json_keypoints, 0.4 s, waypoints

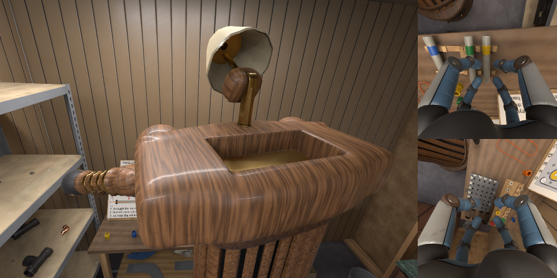R 469 -291 398, 0 0 -100, 73 -68 0, 50, tips 0 -35 179, 35 0 179, 0 35 179, -35 0 179. L 545 283 80, 0 0 -100, -46 89 0, 46, tips 0 33 179, 32 0 179, 0 -33 179, -33 0 179. Base. Camera -453 298 1127, 86 -33 -39, -33 -94 5
{"right": {"points": [468.4, -291.5, 517.9, 443.0, -267.7, 397.9, 494.0, -314.9, 397.9], "thumb": [0.0, -34.6, 178.6], "index": [35.2, 0.0, 179.3], "middle": [0.1, 34.5, 178.7], "ring": [-35.2, 0.3, 179.0]}, "left": {"points": [544.4, 282.7, 199.8, 529.4, 311.7, 79.8, 559.7, 253.4, 79.9], "thumb": [0.0, 32.7, 178.8], "index": [32.2, 0.3, 178.8], "middle": [0.1, -32.6, 178.8], "ring": [-32.8, 0.0, 178.8]}, "base": [0.0, 0.0, 0.000]}

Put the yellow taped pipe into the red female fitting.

{"right": {"points": [468.4, -291.5, 517.9, 442.8, -267.4, 397.9, 494.2, -315.2, 397.9], "thumb": [0.0, -35.2, 178.7], "index": [36.2, -0.2, 178.9], "middle": [0.0, 35.3, 178.8], "ring": [-36.2, 0.3, 178.2]}, "left": {"points": [543.9, 281.2, 195.8, 529.0, 309.3, 75.7, 558.8, 252.1, 76.0], "thumb": [0.0, 31.2, 178.3], "index": [30.8, 0.3, 178.4], "middle": [0.1, -31.2, 178.4], "ring": [-31.2, 0.0, 178.3]}, "base": [0.1, 0.6, 0.000]}
